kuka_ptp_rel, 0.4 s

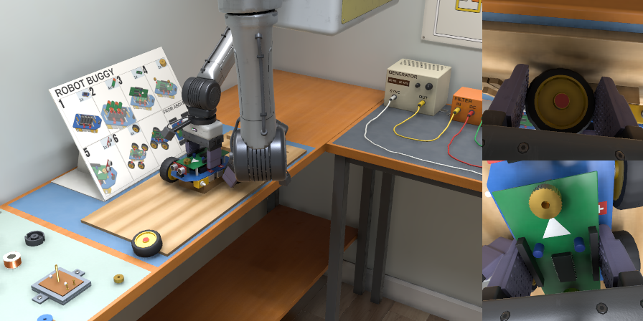R joints 55 13 -116 89 51 -61 -167, 341 -15 926, 0 0 -100, 99 -15 0, 63. L joints -7 4 -60 86 -33 -61 62, 257 -53 886, 54 -8 -84, 15 99 0, 64. Torso joints 639. Base. Camera -602 1199 1672, 51 -74 -44, -83 -56 -1

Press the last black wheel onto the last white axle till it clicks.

R: PTP_REL {A1 0.68, A2 -0.28, A3 -0.44, A4 -0.21, A5 -1.00, A6 -0.04, A7 -0.78}
R: GRIP(47.7)
L: PTP_REL {A1 -1.05, A2 0.48, A3 -0.21, A4 0.83, A5 -0.83, A6 -0.10, A7 0.37}
L: GRIP(51.5)
